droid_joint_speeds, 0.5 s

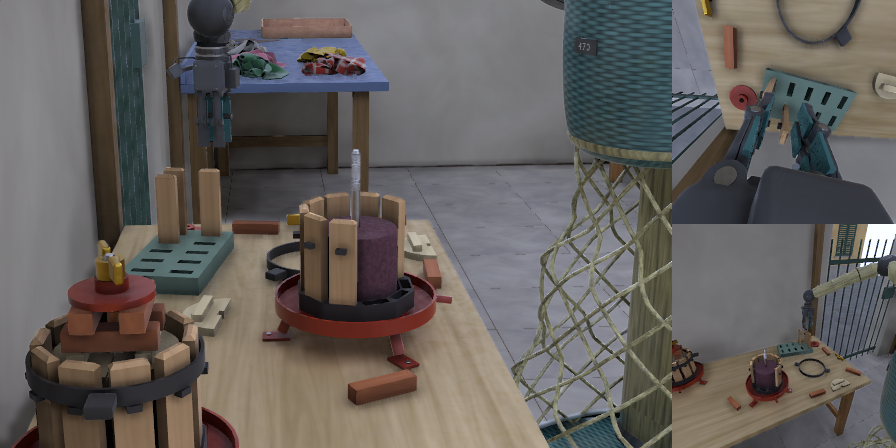R joints 115 48 46 94 -74 -65 -108, 790 -364 968, 0 0 -100, 59 80 0, 34. Torso joints 712. Base. Camera 1421 1436 1363, -42 -86 -29, -90 44 0

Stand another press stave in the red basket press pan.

[-0.07, 0.06, -0.05, -0.05, -0.03, 0.07, -0.20, 0.69, 0.001, 0.000, 0.000, 0.002]
